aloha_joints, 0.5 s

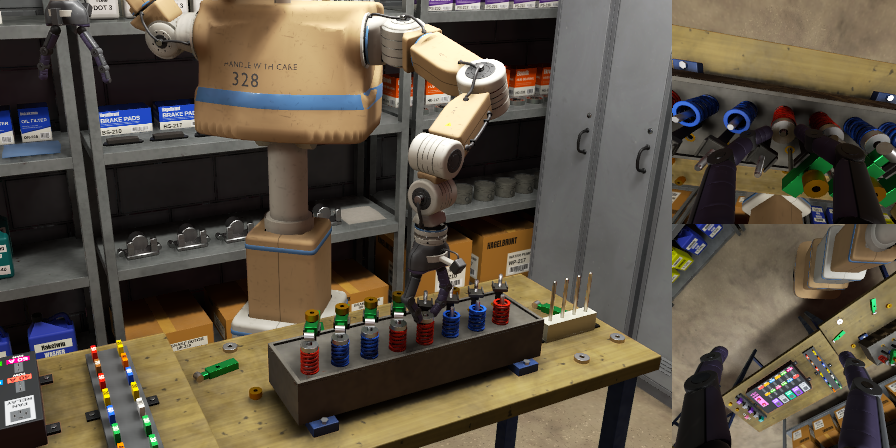R joints -12 146 31 111 -71 53 53, 311 -355 1362, 0 0 -100, 0 100 0, 126, tips 0 -74 146, 0 74 147. L joints 76 46 -104 74 -64 -3 -101, 405 403 962, 0 0 -100, 78 -63 0, 24, tips 0 20 145, 0 -21 146. Torso joints 704. Base. Camera 1574 528 1582, -91 -23 -35, -25 97 0
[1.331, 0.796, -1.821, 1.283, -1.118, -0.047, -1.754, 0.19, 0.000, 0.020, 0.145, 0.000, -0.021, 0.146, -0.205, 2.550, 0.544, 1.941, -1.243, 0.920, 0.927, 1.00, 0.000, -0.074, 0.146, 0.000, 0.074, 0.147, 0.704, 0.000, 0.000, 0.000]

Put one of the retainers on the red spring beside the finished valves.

[1.326, 0.796, -1.822, 1.280, -1.112, -0.049, -1.757, 0.07, 0.000, 0.017, 0.144, 0.000, -0.017, 0.145, -0.205, 2.550, 0.544, 1.941, -1.243, 0.920, 0.926, 1.00, 0.000, -0.074, 0.146, 0.000, 0.074, 0.147, 0.704, 0.000, 0.000, 0.000]
